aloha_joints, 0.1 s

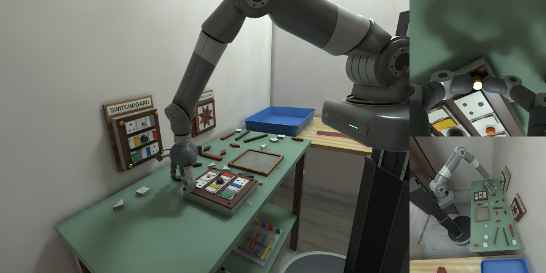R joints -8 56 -23 95 28 44 20, 627 -73 862, 1 7 -100, 34 -94 -7, 9, tips 0 -17 155, 30 115 165, 0 15 156, -30 114 165. Torso joints 870. Base. Camera 532 602 1291, 2 -94 -33, -100 0 -8
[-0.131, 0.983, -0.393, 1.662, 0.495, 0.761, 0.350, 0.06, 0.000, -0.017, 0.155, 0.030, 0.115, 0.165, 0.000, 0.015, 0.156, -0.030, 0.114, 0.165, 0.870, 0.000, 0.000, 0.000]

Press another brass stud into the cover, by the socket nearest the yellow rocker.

[-0.130, 0.980, -0.394, 1.663, 0.493, 0.763, 0.349, 0.00, 0.000, -0.012, 0.154, 0.030, 0.107, 0.170, 0.000, 0.007, 0.153, -0.030, 0.106, 0.170, 0.870, 0.000, 0.000, 0.000]
